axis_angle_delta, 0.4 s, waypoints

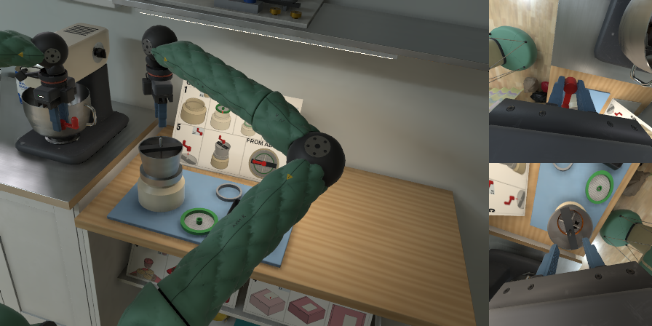R 755 -208 293, 0 1 -100, -94 -35 0, 46. L 735 61 255, 0 0 -100, 97 -25 0, 23. Camera -309 -424 872, 84 -2 -55, 4 -100 9

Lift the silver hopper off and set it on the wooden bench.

right position: 0.0 0.1 -1.9; rotation: -0.10 -0.52 -0.85 0.4
left position: 0.0 0.0 0.0; gripper: 0.0
